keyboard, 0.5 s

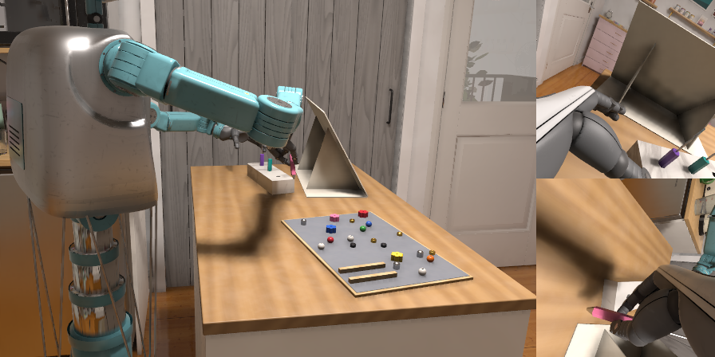R 76 341 1428, 54 78 31, -78 32 54, 1, tips 15 36 124, 16 58 125, 7 45 62. L -56 368 1757, 48 37 -80, -82 -12 -55, 96, tips 15 12 123, 21 -106 124, 4 -106 125. Base. Camera 463, 0 27 96, 100 -2 0

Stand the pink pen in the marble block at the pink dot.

R> a29 f14 w94 i13 e2 j10 x1
